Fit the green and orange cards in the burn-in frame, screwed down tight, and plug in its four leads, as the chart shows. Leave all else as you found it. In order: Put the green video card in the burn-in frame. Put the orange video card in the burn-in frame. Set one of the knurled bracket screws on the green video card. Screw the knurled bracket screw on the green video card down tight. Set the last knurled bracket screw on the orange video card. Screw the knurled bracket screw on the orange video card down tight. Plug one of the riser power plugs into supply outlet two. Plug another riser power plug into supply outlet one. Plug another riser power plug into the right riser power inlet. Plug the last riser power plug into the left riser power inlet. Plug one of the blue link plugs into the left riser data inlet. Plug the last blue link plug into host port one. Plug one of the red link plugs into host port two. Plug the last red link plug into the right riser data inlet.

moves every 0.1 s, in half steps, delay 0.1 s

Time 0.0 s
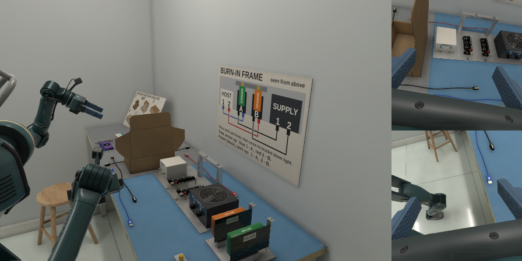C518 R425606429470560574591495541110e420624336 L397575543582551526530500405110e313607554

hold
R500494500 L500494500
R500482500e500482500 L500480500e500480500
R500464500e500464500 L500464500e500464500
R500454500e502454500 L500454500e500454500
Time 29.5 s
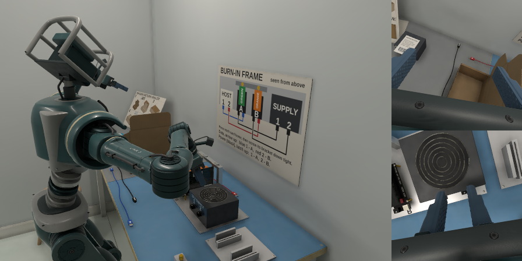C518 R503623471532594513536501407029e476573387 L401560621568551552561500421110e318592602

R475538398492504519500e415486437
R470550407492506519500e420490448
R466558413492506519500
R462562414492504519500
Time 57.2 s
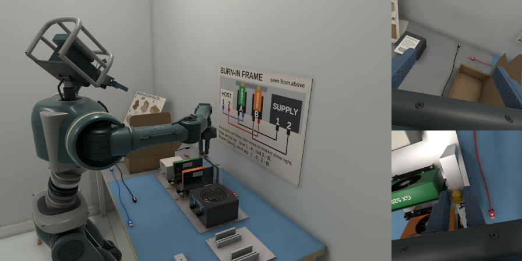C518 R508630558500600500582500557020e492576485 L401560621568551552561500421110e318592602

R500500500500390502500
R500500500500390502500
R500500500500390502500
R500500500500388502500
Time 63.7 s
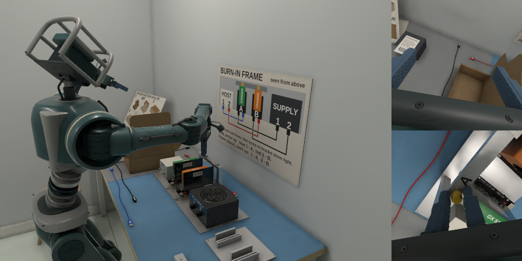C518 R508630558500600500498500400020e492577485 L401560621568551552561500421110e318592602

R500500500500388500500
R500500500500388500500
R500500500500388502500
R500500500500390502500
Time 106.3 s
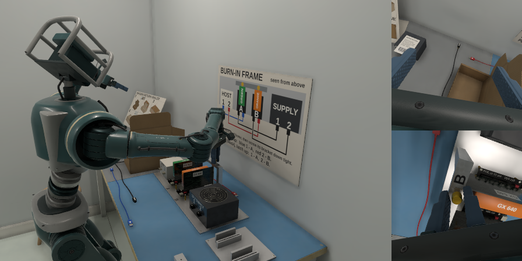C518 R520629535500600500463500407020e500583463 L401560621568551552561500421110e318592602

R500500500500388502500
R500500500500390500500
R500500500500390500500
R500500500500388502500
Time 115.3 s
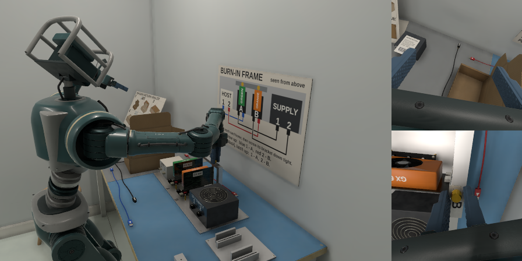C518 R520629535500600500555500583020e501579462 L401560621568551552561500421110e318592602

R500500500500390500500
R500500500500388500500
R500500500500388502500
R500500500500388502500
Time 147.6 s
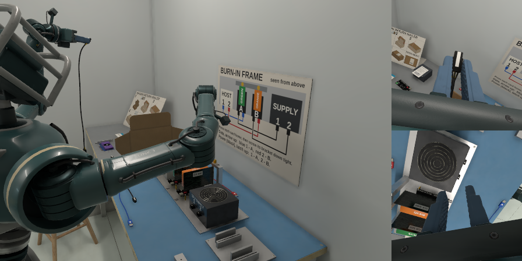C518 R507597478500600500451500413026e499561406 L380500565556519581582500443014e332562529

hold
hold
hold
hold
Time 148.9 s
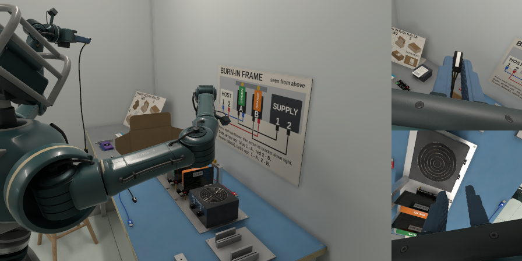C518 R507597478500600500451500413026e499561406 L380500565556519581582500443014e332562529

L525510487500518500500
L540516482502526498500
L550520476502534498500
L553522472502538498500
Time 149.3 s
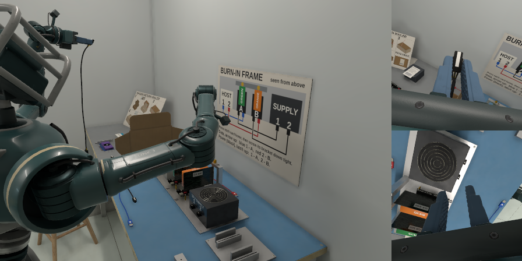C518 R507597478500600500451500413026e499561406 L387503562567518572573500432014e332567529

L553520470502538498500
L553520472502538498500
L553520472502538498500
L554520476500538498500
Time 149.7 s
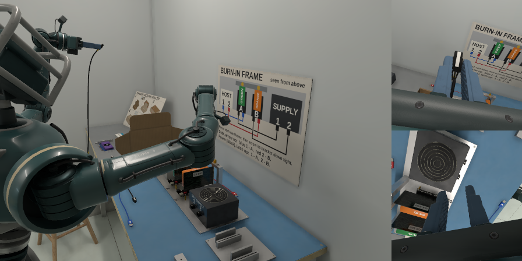C518 R507597478500600500451500413026e499561406 L399507556585516550550500414014e336573530

L554518480500538498500
L557518488502538498500
L560516495502538498500e551514503
L561514503500538500500
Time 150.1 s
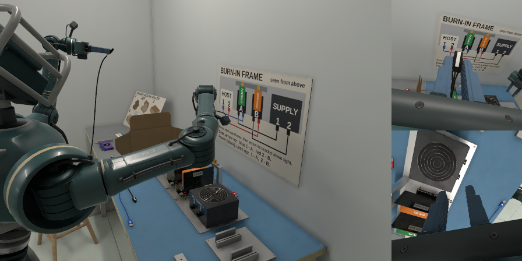C518 R507597478500600500451500413026e499561406 L411512552596514523524500403014e344577531

L561512509500538500500
L562510513500536500500
L562510515500536500500
L562512517500536500500
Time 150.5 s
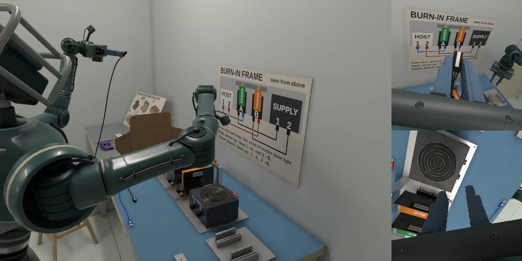C518 R507597478500600500451500413026e499561406 L425514554599514495495500400014e356574530

L560510518500536500500
L550508515502528500500
L535506510502520500500
L517502506500510500500
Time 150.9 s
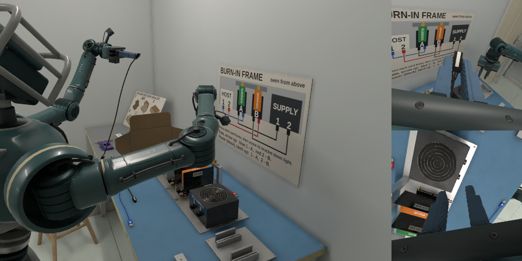C518 R507597478500600500451500413026e499561406 L437517558595514471471500404014e366565528

hold
hold
hold
hold
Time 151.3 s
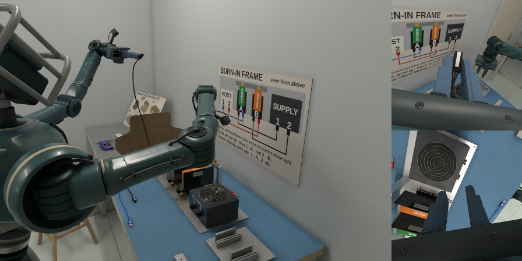C518 R507597478500600500451500413026e499561406 L438517558594514469468500405014e367564528

L500500500
hold
hold
hold
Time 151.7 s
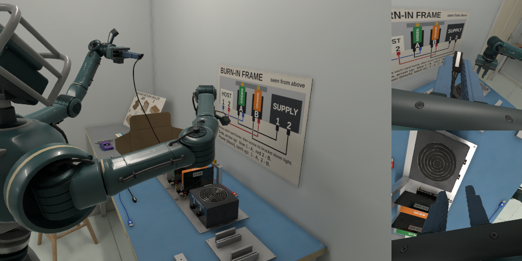C518 R507597478500600500451500413026e499561406 L438517558594514469468500405014e367564528

hold
hold
hold
hold
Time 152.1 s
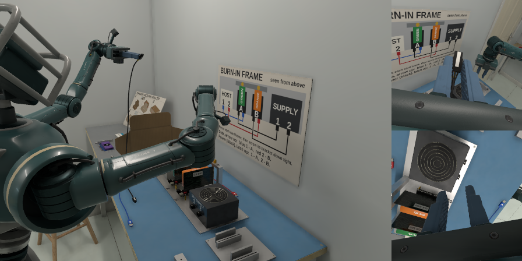C518 R507597478500600500451500413026e499561406 L438517558594514469468500405014e367564528

hold
hold
hold
hold
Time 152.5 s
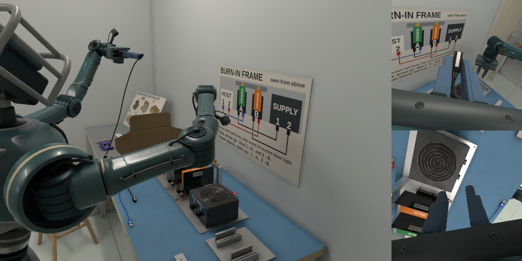C518 R507597478500600500451500413026e499561406 L438517558594514469468500405014e367564528

hold
hold
hold
hold
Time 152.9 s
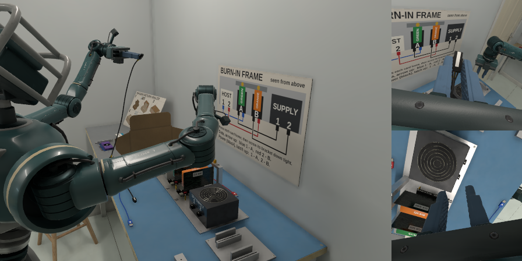C518 R507597478500600500451500413026e499561406 L438517558594514469468500405014e367564528

hold
hold
hold
hold
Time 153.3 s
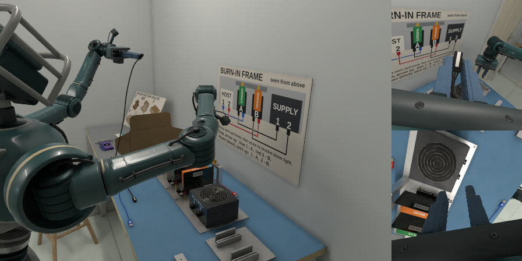C518 R507597478500600500451500413026e499561406 L438517558594514469468500405014e367564528

hold
hold
hold
hold
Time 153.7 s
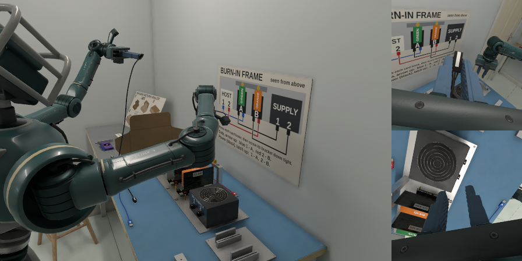C518 R507597478500600500451500413026e499561406 L438517558594514469468500405014e367564528

hold
hold
hold
hold
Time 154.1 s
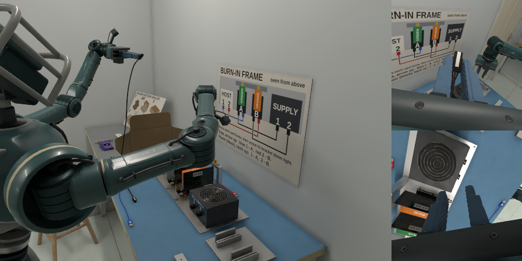C518 R507597478500600500451500413026e499561406 L438517558594514469468500405014e367564528

hold
hold
hold
hold
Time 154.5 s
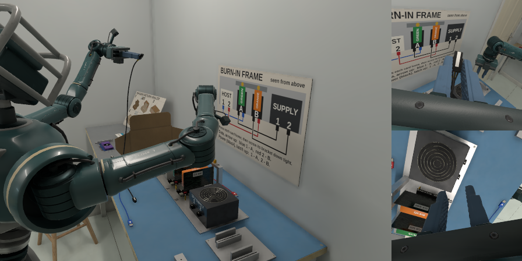C518 R507597478500600500451500413026e499561406 L438517558594514469468500405014e367564528

hold
hold
hold
hold
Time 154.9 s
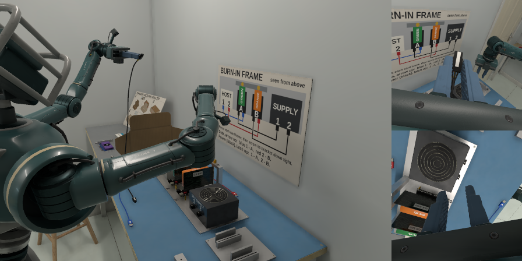C518 R507597478500600500451500413026e499561406 L438517558594514469468500405014e367564528

hold
hold
hold
hold
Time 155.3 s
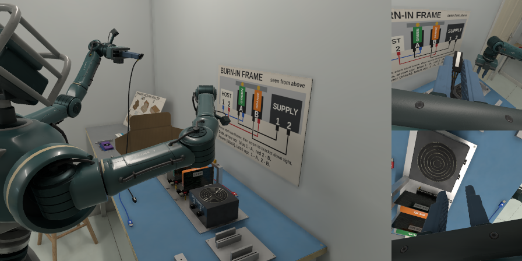C518 R507597478500600500451500413026e499561406 L438517558594514469468500405014e367564528

hold
hold
hold
hold
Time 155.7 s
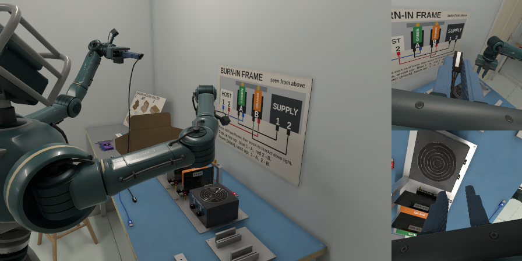C518 R507597478500600500451500413026e499561406 L438517558594514469468500405014e367564528

hold
hold
hold
hold
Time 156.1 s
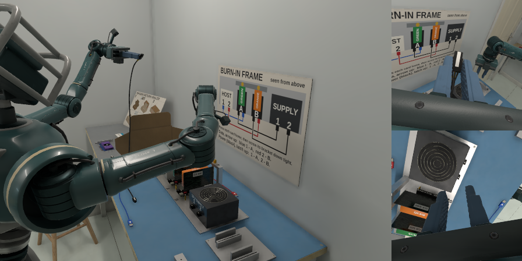C518 R507597478500600500451500413026e499561406 L438517558594514469468500405014e367564528

hold
hold
hold
hold
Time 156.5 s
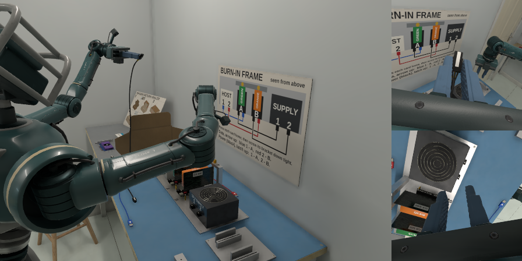C518 R507597478500600500451500413026e499561406 L438517558594514469468500405014e367564528

hold
hold
hold
hold
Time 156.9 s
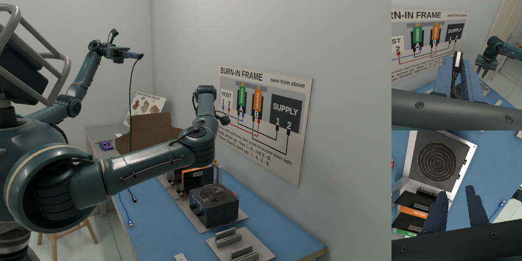C518 R507597478500600500451500413026e499561406 L438517558594514469468500405014e367564528

hold
hold
hold
hold
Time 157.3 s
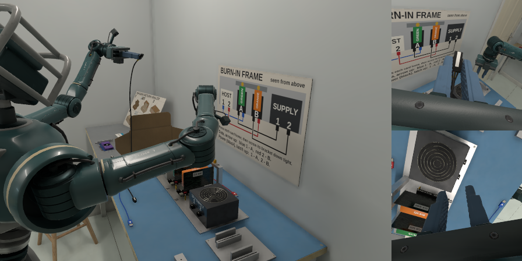C518 R507597478500600500451500413026e499561406 L438517558594514469468500405014e367564528

hold
hold
hold
hold
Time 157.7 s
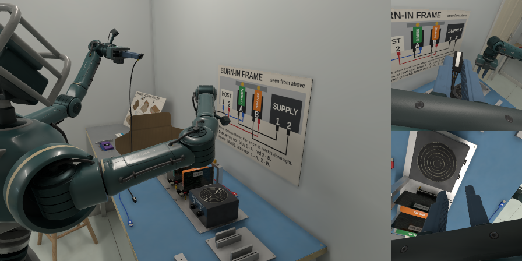C518 R507597478500600500451500413026e499561406 L438517558594514469468500405014e367564528

hold
hold
hold
hold
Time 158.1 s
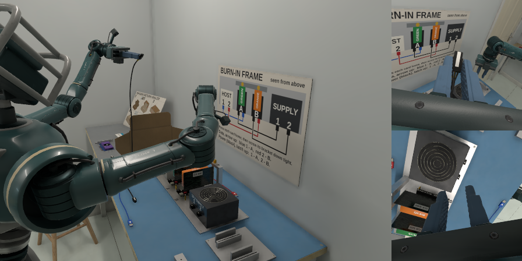C518 R507597478500600500451500413026e499561406 L438517558594514469468500405014e367564528

hold
hold
hold
hold
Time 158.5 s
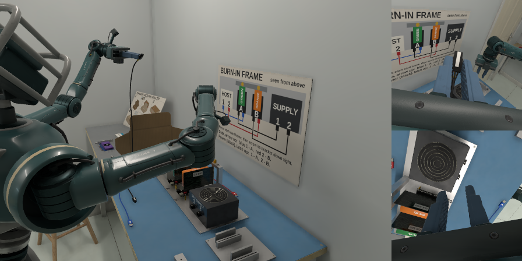C518 R507597478500600500451500413026e499561406 L438517558594514469468500405014e367564528

hold
L505518489500508500500
L511538475500516500500
L518558460500524500500
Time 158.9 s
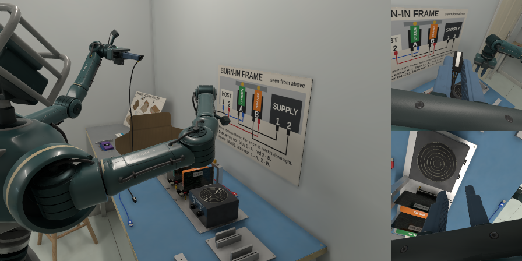C518 R507597478500600500451500413026e499561406 L439521556592514464463500407014e367567528

L522570447500530500500
L526572439502532502500e527554491
L529566434502530504500e531546489
L531558432503528506500e531538487
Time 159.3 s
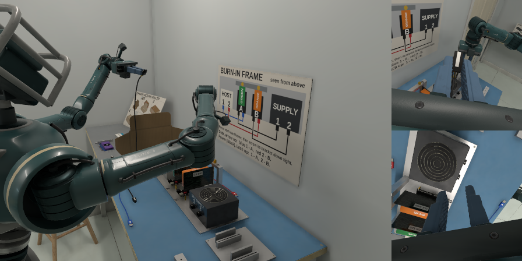C518 R507597478500600500451500413026e499561406 L445536543582516444444500417014e373579526

L531552432505526506500e528536483
L531554432507522507500
L533556432507518507500
L533560434507516507500
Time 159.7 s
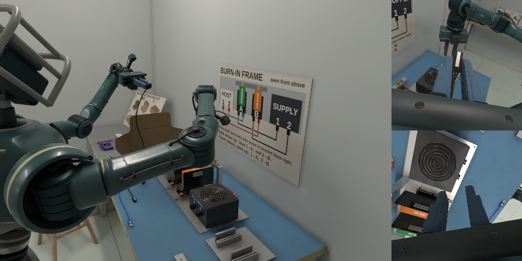C518 R507597478500600500451500413026e499561406 L452548528570522432431501428014e378587523

L533564434509512509500
L535568432509508511500
L537570432511506511500
L539572431511502511500e514544476
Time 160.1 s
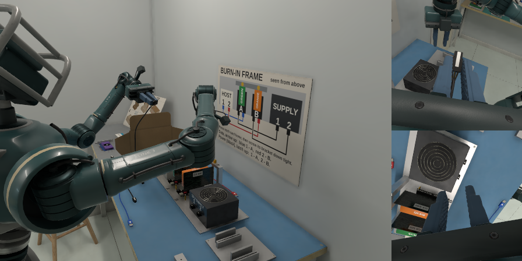C518 R507597478500600500451500413026e499561406 L460562513563532429425500433014e381596519

L539574433511498511500e511546475
L537578438509492511500e503550475
L536582442509486511500e495552476
L534584446509480513500e491552475
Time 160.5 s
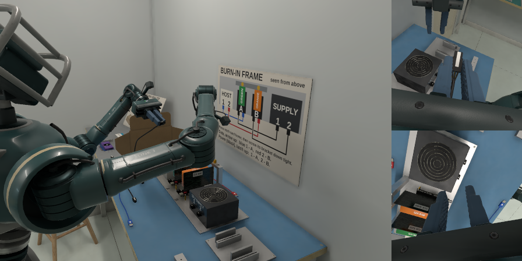C518 R507597478500600500451500413026e499561406 L468580499564543436429499429014e382607513

L535586450509476513500
L533588454507472513500
L531588456507468513500
L530586459507466511500
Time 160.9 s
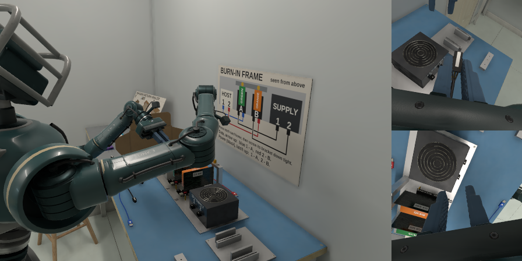C518 R507597478500600500451500413026e499561406 L476602487571555456448498414014e379617508

L528582463507466511500e494542466
L525576467505466511500
L523572469503464512500
L519564472503464512500
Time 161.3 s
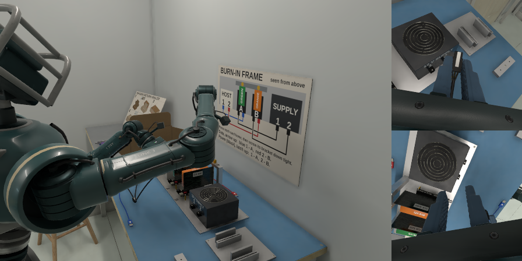C518 R507597478500600500451500413026e499561406 L481617480575562475469498405014e379625500

L518560476501464512500
L516556478501464510500
L514554480501464510500
L512548481499464510500
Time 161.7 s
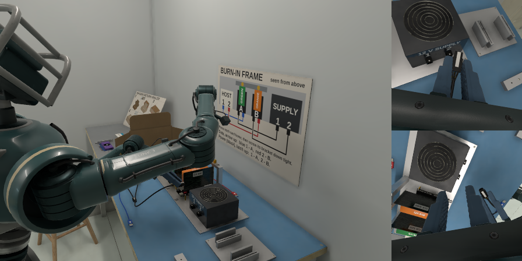C518 R507597478500600500451500413026e499561406 L485631475573568498499498400014e381630492

L510548481499462510500e519506472
L510544481499464510500e522486498
L510544479499464510500e531460527
L510548479499464510500e540446536
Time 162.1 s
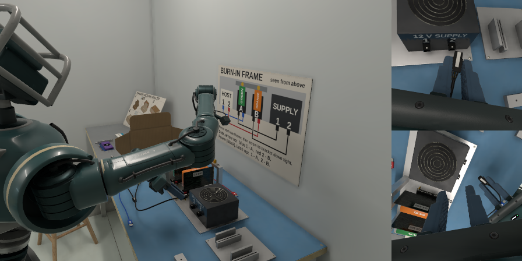C518 R507597478500600500451500413026e499561406 L487639471567573515523499403014e387627491

L510552485499466510500e545448523
L519556494497472508500e538462502
L526556501496480504500e531476491
L525544503498490502500e524480495
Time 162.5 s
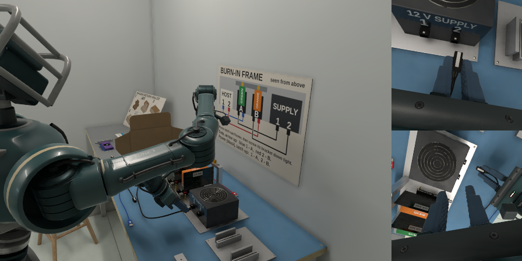C518 R507596478500600500451500413026e499561406 L491651470559576528544500410014e395619492

L519528504e515480504
L508512503e507486505
L502504502
L500500500
